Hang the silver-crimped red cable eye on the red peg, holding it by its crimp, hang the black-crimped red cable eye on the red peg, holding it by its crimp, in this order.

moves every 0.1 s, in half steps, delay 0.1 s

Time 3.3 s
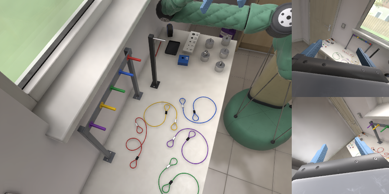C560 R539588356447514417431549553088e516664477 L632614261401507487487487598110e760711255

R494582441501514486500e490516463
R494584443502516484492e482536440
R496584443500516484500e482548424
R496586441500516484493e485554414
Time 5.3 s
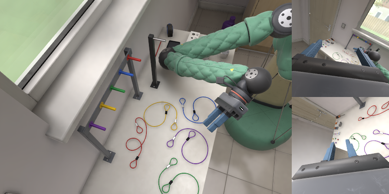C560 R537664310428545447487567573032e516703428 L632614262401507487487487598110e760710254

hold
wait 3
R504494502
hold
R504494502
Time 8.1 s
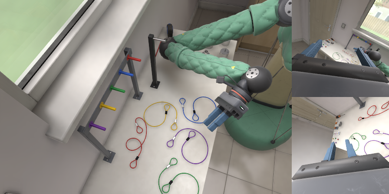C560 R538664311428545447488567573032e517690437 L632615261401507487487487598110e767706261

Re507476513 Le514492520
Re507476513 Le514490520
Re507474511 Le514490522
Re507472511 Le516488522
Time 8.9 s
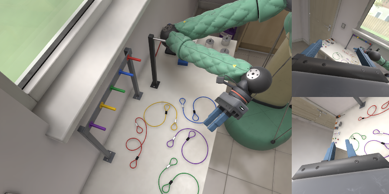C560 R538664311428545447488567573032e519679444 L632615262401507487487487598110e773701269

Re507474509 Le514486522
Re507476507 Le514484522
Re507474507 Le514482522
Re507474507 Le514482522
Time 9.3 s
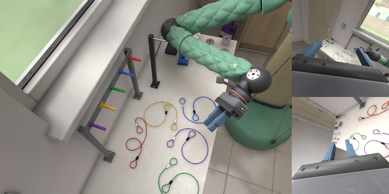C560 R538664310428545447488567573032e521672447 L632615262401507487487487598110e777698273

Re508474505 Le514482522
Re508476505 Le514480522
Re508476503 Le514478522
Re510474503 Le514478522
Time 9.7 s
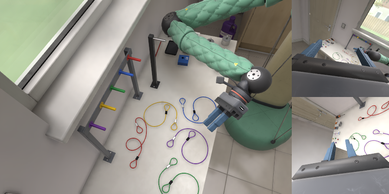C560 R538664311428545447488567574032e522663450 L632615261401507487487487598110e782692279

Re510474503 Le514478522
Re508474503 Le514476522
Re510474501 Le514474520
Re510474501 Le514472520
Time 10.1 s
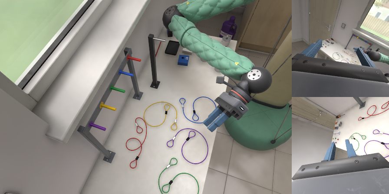C560 R538664311428545447488567573032e523658452 L632615261401507487487487598110e784689283

Re510474501 Le514472520
R504496502e510476501 Le512472519
Re510476499 Le512472517
Re510478499 Le510472517
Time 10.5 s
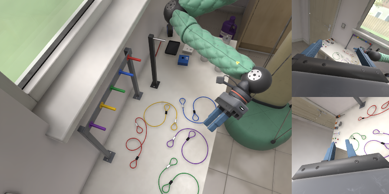C560 R538663311428545447488567573032e525650454 L632615261401507487487487598110e789682288

Re510476499 Le510470517
Re510476497 Le512468517
Re510476497 Le513466515
Re508480497 Le509470513
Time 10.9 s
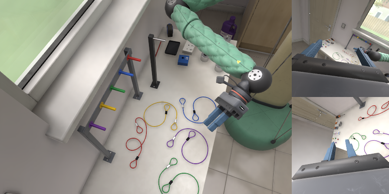C560 R538664311428545447488567574032e527644455 L632615261401507487487487598110e792675293

Re509484495 Le507474511
Re507486495 Le505476507
Re507488495 Le504478504
Re507490495 L504496502e504480504
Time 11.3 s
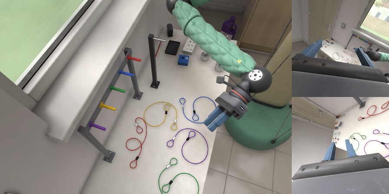C560 R538664311428545447488567574032e528640456 L632615261401507487487487598110e794670295

Re507492495 Le502482504
Re507492495 Le502482504
hold
R502494500e505496492 Le500486500
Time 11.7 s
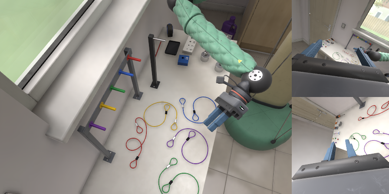C560 R538664311428545447488567574032e529637457 L632614262401507487487487598110e796667297

Re505496492
hold
R504496502
hold
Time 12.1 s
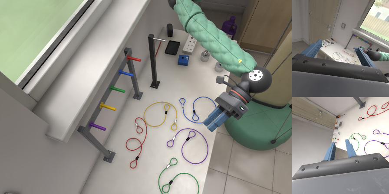C560 R538664311428545447488567574032e530636457 L632615262401507487487487598110e796666298

hold
hold
R502498502498504500500
R498500504494506497500
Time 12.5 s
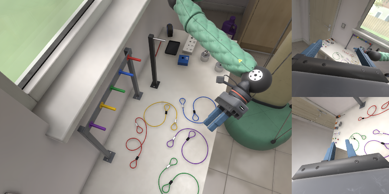C560 R537663311428545447488567573032e530636456 L632615262401507487487487598110e796666298

R493506505493510493500
R489508509489516489500
R485512513485522484500
R479516512484524482500
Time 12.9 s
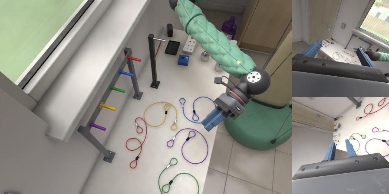C560 R535665312426546451499572569032e531638457 L632615262401507487487487598110e796666298

R476518514482526480500
R478520514480528478500
R478518514482528480500
R478518514482528480500
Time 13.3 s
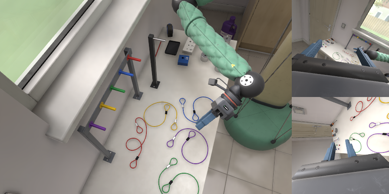C560 R529671315425552460526579555032e535645458 L632615262401507487487487598110e796666298

R478518514480528480500
R478518514480528480500
R478518514482528480500
R481520512482528480500e523528490
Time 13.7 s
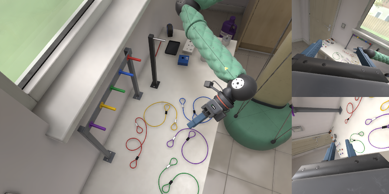C560 R524675317426559467548580536032e540650459 L632615262401507487487487598110e796666298

R481520512482530482500
R478518514482530482500
R478520516482530484500
R476518514481532486500
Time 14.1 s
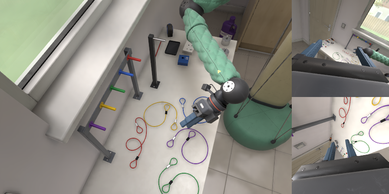C560 R519680320428565475564576513032e545656459 L632615262401507487487487598110e796665298

R478518514481534488500
R478518514483534488500
R476518516483534490500
R476518514483534490500
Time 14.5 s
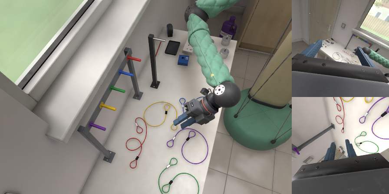C560 R514684322429568483570571490032e550662458 L632615262401507487487487598110e796665298

R478520514485534490500
R478518514483536490500
R478518514483536492500
R478518514483536490500
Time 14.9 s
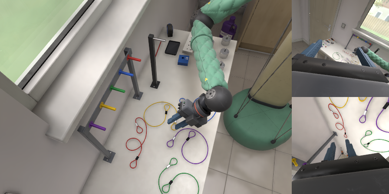C560 R509689325431572492569562464032e557669454 L632615262401507487487487598110e796665298

R478518514483534490500
R478518514483534492500
R478520516485536492500
R478516514484534494500
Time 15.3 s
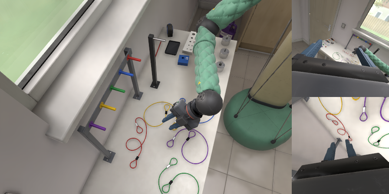C560 R503695328436577501559551437032e566677449 L632615262401507487487487598110e796665298

R476516514484536496500e522520464
R476516516486538499500
R476514516488538499500
R476514514488538499500
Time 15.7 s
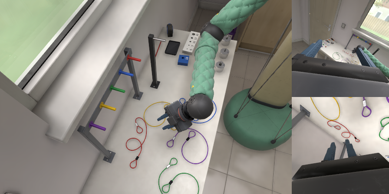C560 R497699331439579510541542419032e572681443 L632615262401507487487487598110e796666298

R476512514488536501500
R476514516488536501500
R476514516488538501500
R476514514488538501500
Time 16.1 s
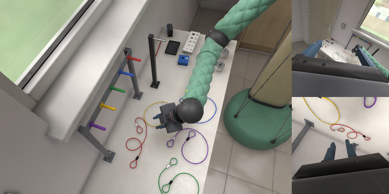C560 R492702333443580518520534408032e575684437 L632615261401507487487487598110e796666298

R476514516488538501500
R476514516488538503500
R476514514488538503500
R474516515489538505500
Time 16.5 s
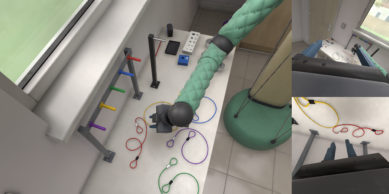C560 R487706336448582526493526404032e580686429 L632615261401507487487487598110e796666298

R474514515491538507500e500496458
R474514515491538507500
R472514517493536507500
R474516515493538509500
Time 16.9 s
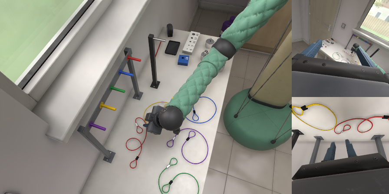C560 R481710339453582534466518408032e581686422 L632615261401507487487487598110e796666298

R474514515493538509500
R474514515493538509500
R474516515493538509500
R476522516493538509500
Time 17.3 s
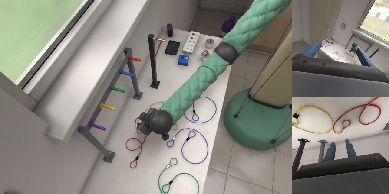C560 R474715343460581543437510423032e582685412 L632615261401507487487487598110e796666298

R476526514493536509500
R480532514495536510500
R485532511495530510500
R489528507497524508500
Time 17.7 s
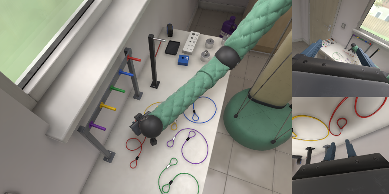C560 R469722345467580549419503441032e581683404 L632615261401507487487487598110e796666298

R493520505497516506500
R497512506500510504500
hold
hold
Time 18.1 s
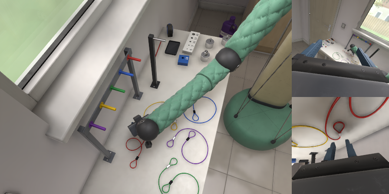C560 R468726346469580552414500448032e581682401 L632615261401507487487487598110e796666298

R502496500
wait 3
R502498500
R502500500
R502504498
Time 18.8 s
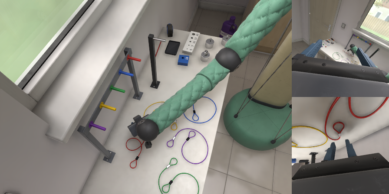C560 R468726346469580551415500448032e581682401 L632615261401507487487487598110e796666298

R500506498
R500508498
R500506498498498500500
R502506498
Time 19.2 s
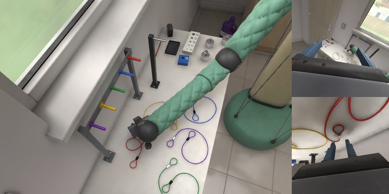C560 R468728345469580551415500448032e581682400 L632615261401507487487487598110e796666298

R502506500
R502506504
R499506506
R499506506
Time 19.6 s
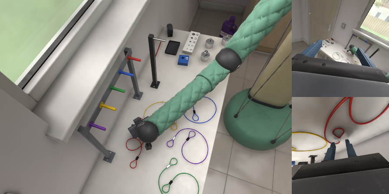C560 R467731346468580551415500447032e581682401 L632614261401507487487487598110e796666298

R499506506
R499506506
R499504506
R499504506
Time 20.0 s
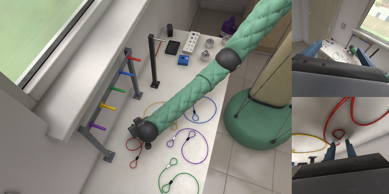C560 R467733346468580551415500447032e581682401 L632615261401507487487487598110e796666298

R499504508
R499506508
R499506506
R502496502
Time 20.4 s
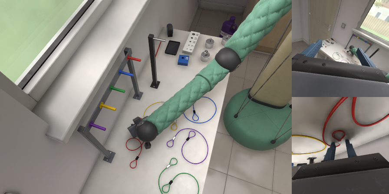C560 R466734347468580551415500447032e581682401 L632614261401507487487487598110e796666298

R502496500
hold
hold
hold
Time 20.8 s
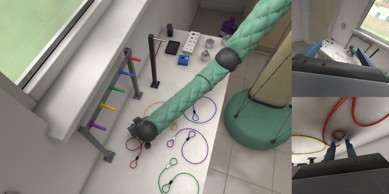C560 R466734347469580551415500447032e581682401 L632615261401507487487487598110e796666298

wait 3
R504496500500500500468
hold
hold
R502496502
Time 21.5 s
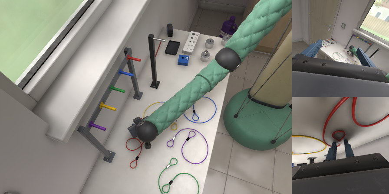C560 R467734347469580551415500447011e581682401 L632615261401507487487487598110e796666298

hold
hold
R502486502500500502500
R504476504500500504500
R505460507497502506500
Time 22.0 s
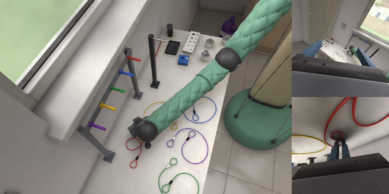C560 R466733347468580551415499447010e581683402 L632615261401507487487487598110e796666298

R509446509497504508500
R513434513497508514500
R518430518494512519500
R524426523491514525500
